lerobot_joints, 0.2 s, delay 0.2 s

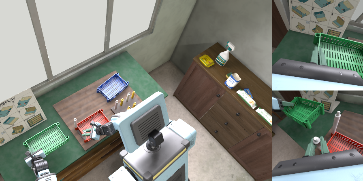R joints 96 -4 -74 96 -147 73 47, 493 211 983, 53 55 -64, 72 -69 0, 18. L joints 101 83 -83 94 68 -28 -156, 609 544 959, 83 -1 -56, -1 -100 1, 2. Torso joints 407. Base. Camera -17 516 2545, 31 -44 -84, -64 -75 16
{"right_j1.pos": 95.7, "right_j2.pos": -4.0, "right_j3.pos": -74.1, "right_j4.pos": 96.2, "right_j5.pos": -146.6, "right_j6.pos": 73.3, "right_j7.pos": 47.2, "right_grip.pos": 16, "left_j1.pos": 101.2, "left_j2.pos": 82.8, "left_j3.pos": -83.3, "left_j4.pos": 94.3, "left_j5.pos": 68.0, "left_j6.pos": -27.5, "left_j7.pos": -156.1, "left_grip.pos": 2, "t1.pos": 406.9, "forward.pos": 0.0, "left.pos": 0.0, "turn_left.pos": 0.0}

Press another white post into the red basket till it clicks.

{"right_j1.pos": 93.3, "right_j2.pos": -3.8, "right_j3.pos": -76.0, "right_j4.pos": 94.8, "right_j5.pos": -148.9, "right_j6.pos": 70.7, "right_j7.pos": 47.2, "right_grip.pos": 0, "left_j1.pos": 101.1, "left_j2.pos": 82.6, "left_j3.pos": -83.4, "left_j4.pos": 93.8, "left_j5.pos": 68.6, "left_j6.pos": -27.4, "left_j7.pos": -156.5, "left_grip.pos": 0, "t1.pos": 406.8, "forward.pos": -0.1, "left.pos": 0.1, "turn_left.pos": 0.0}
